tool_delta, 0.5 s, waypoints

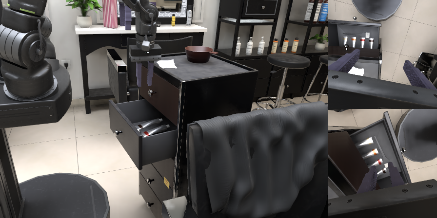R -64 342 978, -3 99 11, -95 0 -30, 29. L -165 164 1221, 0 100 0, -32 0 95, 110. Camera 1236, 1 42 91, 100 -4 0

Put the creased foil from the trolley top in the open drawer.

R441462424501501514551 L500500500500500500500
